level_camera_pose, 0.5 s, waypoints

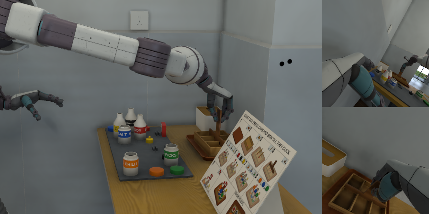R 260 533 1912, 3 100 2, 98 -3 20, 0, tips 21 46 152, 33 67 154, 9 67 154. L -477 533 1982, 85 38 -37, -49 29 -82, 119, tips 21 14 152, 30 -130 154, 6 -130 154. Base. Camera 672, 1 25 97, 100 -2 0
R565633728503600502598497520000t500500500i500500500m500500500 L381633746585538463451529418119t500500500i500500500m500500500 B500500500

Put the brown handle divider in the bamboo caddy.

R565637728503600502598497520000t501518493i499490497m498492496
